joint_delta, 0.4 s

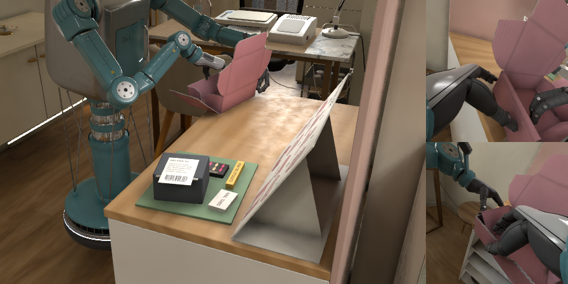R joints 46 11 -57 114 12 -81 62, 470 65 866, 5 36 -93, 98 18 12, 34, tips 15 21 125, 21 70 125, 4 70 126. L joints 52 36 -44 74 107 -52 12, 570 113 860, -32 -83 -45, -95 29 14, 96, tips 15 15 122, 21 -101 126, 4 -106 126. Torso joints 249. Base. Camera 1072 -1476 1486, -33 82 -47, 93 38 1

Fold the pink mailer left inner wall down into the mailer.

R500500500499501501499499t500501500i500500500m500500500 L551439498381531392402500t500497501i501494498m500500500 B500500500
